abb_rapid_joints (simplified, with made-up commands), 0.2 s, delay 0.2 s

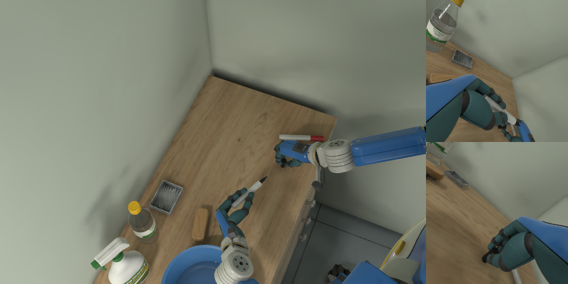R joints 16 34 -52 89 -13 -39 66, 540 -133 822, 23 4 -97, 96 16 24, 6, tips 15 36 124, 25 56 126, 6 57 125. L joints -5 21 -17 99 73 -35 51, 504 69 971, 14 -99 -8, -86 -16 49, 5, tips 15 -35 124, 23 -54 126, 6 -56 125. Torso joints 787. Base. Camera 119 457 2247, 38 -30 -87, -71 -70 -7
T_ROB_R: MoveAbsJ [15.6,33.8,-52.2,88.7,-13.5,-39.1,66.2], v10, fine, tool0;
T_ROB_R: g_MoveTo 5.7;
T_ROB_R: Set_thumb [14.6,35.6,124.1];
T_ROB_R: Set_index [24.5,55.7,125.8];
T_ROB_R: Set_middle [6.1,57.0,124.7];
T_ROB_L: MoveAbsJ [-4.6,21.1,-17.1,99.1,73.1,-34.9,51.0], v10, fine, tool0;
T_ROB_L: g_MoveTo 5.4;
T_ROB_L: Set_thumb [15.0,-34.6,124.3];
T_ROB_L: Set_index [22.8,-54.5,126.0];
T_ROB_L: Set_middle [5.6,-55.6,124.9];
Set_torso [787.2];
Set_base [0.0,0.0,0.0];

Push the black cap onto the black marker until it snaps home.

T_ROB_R: MoveAbsJ [15.6,38.5,-49.4,95.6,-1.6,-38.8,67.0], v150, fine, tool0;
T_ROB_R: g_MoveTo 0.0;
T_ROB_R: Set_thumb [17.0,52.0,118.3];
T_ROB_R: Set_index [21.5,46.1,121.8];
T_ROB_R: Set_middle [5.5,51.1,121.9];
T_ROB_L: MoveAbsJ [-4.6,21.1,-17.1,99.1,73.0,-35.0,51.0], v10, fine, tool0;
T_ROB_L: g_MoveTo 0.0;
T_ROB_L: Set_thumb [18.9,-55.9,116.2];
T_ROB_L: Set_index [20.7,-41.0,120.7];
T_ROB_L: Set_middle [6.1,-47.1,120.4];
